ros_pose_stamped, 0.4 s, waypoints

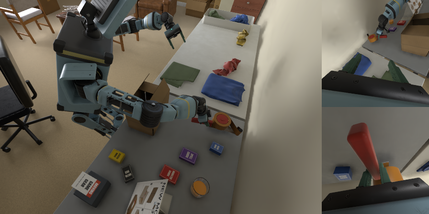R 702 -360 65, 47 -15 -87, 35 94 3, 22. L 602 137 336, 25 -85 -46, -84 4 -53, 78. Base. Camera 283 -850 905, 13 61 -78, 98 -18 3
right_pose: {position: {x: 0.7015, y: -0.3600, z: 0.0649}, orientation: {x: 0.177, y: 0.950, z: -0.032, w: 0.254}}
right_gripper: {position: 0.0218}
left_pose: {position: {x: 0.6023, y: 0.1368, z: 0.3363}, orientation: {x: 0.488, y: -0.703, z: 0.492, w: 0.161}}
left_gripper: {position: 0.0775}
base: {forward: 0.0000, left: 0.0000, turn_left: 0.000}

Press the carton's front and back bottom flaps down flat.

right_pose: {position: {x: 0.6802, y: -0.3820, z: 0.1279}, orientation: {x: 0.353, y: 0.899, z: 0.078, w: 0.247}}
right_gripper: {position: 0.0000}
left_pose: {position: {x: 0.5970, y: 0.0993, z: 0.3363}, orientation: {x: 0.516, y: -0.701, z: 0.459, w: 0.178}}
left_gripper: {position: 0.1015}
